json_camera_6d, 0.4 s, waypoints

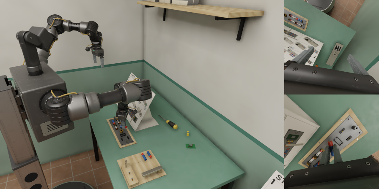R -123 212 1300, -1 88 48, -14 47 -87, 13. L -338 -241 1502, -1 88 48, -62 -38 69, 110. Base. Camera 874, 1 -88 -48
{"right": {"position": [-0.123, 0.212, 1.300], "rotation": [0.990, 0.073, -0.121, -0.141, 0.471, -0.871], "gripper": 0.013}, "left": {"position": [-0.338, -0.241, 1.502], "rotation": [-0.787, 0.291, -0.544, -0.616, -0.380, 0.690], "gripper": 0.110}, "base": [0.000, 0.000, 0.000]}

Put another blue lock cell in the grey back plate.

{"right": {"position": [-0.160, 0.170, 1.377], "rotation": [0.644, 0.369, -0.670, -0.765, 0.306, -0.566], "gripper": 0.000}, "left": {"position": [-0.339, -0.241, 1.503], "rotation": [-0.787, 0.290, -0.544, -0.616, -0.380, 0.690], "gripper": 0.110}, "base": [0.000, 0.000, 0.000]}
